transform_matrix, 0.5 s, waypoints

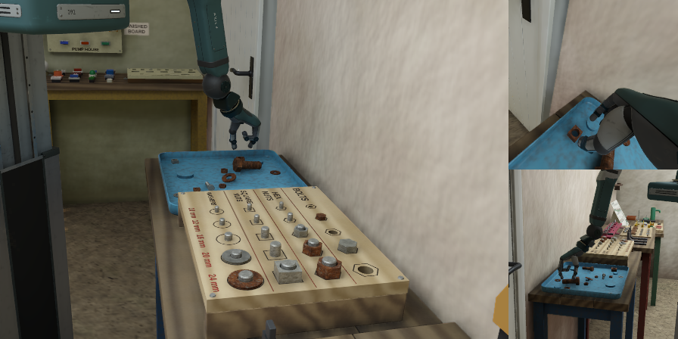R 277 544 64, -20 20 -96, 71 70 0, 21, tips 15 22 125, 15 73 126, 6 43 74. Base. Camera 817 -826 486, -32 89 -32, 93 36 5
matrix: -0.670 0.714 -0.203 0.277 0.684 0.700 0.205 0.544 0.288 -0.002 -0.958 0.064; gripper: 0.021; thumb: 0.015 0.022 0.125; index: 0.015 0.073 0.126; middle: 0.006 0.043 0.074
base: 0.000 0.000 0.000

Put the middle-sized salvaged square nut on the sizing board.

matrix: -0.673 0.708 -0.212 0.267 0.677 0.706 0.207 0.558 0.296 -0.004 -0.955 0.042; index: 0.015 0.072 0.126
